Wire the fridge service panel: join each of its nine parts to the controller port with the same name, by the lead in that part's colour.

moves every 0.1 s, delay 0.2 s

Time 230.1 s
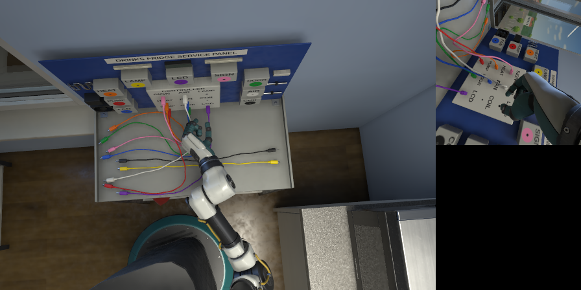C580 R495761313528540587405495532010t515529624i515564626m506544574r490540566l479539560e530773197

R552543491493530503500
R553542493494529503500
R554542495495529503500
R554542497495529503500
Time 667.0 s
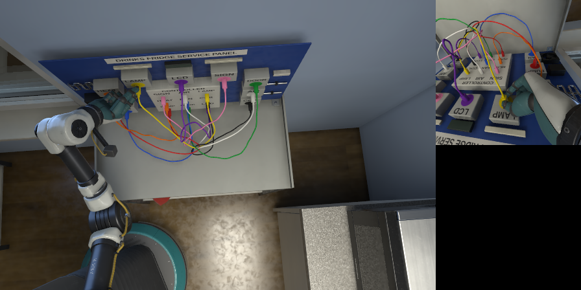C580 R448733331565512575483598499000t516538624i517559626m507545562r490544555l478542550e428755243

Rt502523491i503475489
Rt500508497i501491497m500500499r499500500
R499498499t500499500i501501500m500500499r500501499
Rt500497500i501503500
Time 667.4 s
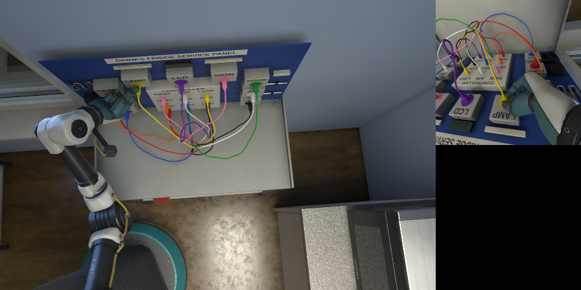C580 R448733331565512575483598499000t515538624i516559626m507545562r490543556l478542550e428755243

R498498498t500495500i501505500
R494497496t500493500i500505499m500498504r500498504l500498504
R488496492t500494500i499503499m499500507r500496505l500499503
R483494488t500497500m499501508r500498505l501498506
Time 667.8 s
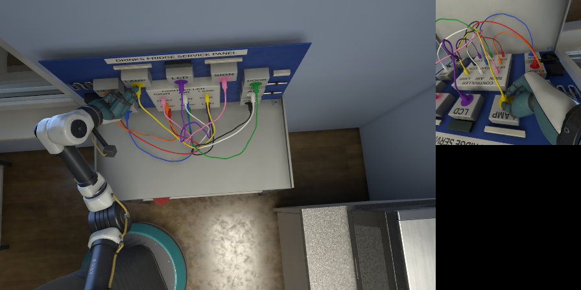C580 R448733331565512575483598499006t515534624i517563626m507545562r490544555l478542550e428755243

R480494484i499499500m499501507r500497504l500499502
R482495479500496499500m500500504r500500506l501498503
R485497476501492497500m500500502l501499503
R488497471501488496500m500500502
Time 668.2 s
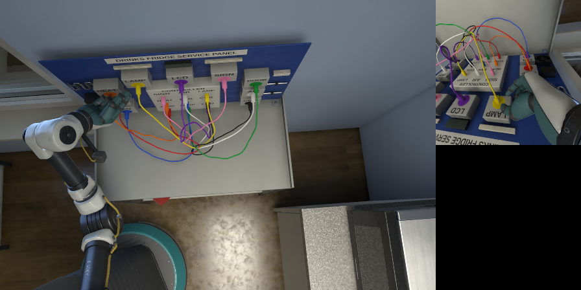C580 R441732326564512575483598499011t515529624i516565625m506545571r490540562l478540556e422755241

R490496467502485495500l500500502
R491496462502482494500
R491497460502482494500m500499501l500500501
R492497460501485494500
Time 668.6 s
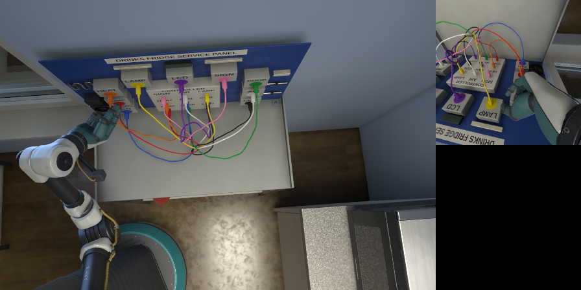C580 R437731317553509584487599498010t515529624i516565625m506544573r490540566l479539558e419762233

R494497462501488496500m500499501
R496497471501492497500
R497497480500496498500
R498498490500498499500
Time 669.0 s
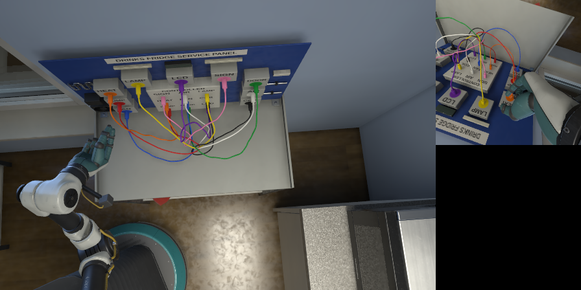C580 R433730301532503595496600498010t515529624i516564625m506543574r490540566l479539559e416769221

R498498495
hold
hold
hold
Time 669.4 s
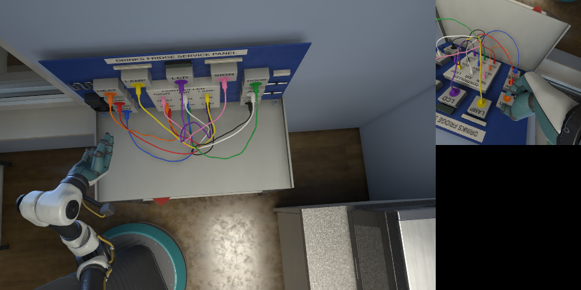C580 R432730297529503596497600498010t515529624i516564625m506543574r490540566l479539559e414771217

hold
hold
hold
hold
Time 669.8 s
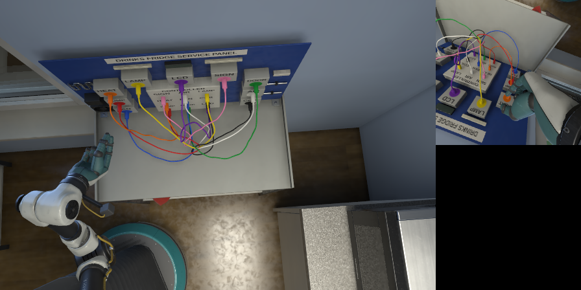C580 R432730297530503595497600498010t515529624i516564625m506543574r490540566l479539559e414771217

hold
hold
hold
hold
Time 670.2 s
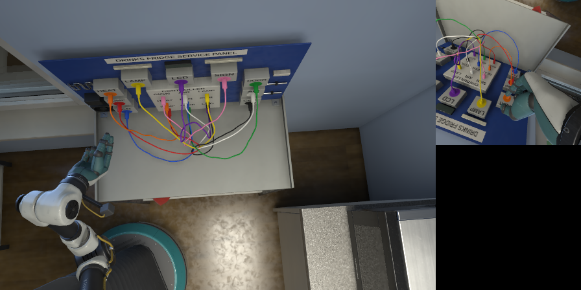C580 R432730297530503595497600498010t515529624i516564625m506543574r490540566l479539559e414770217

done
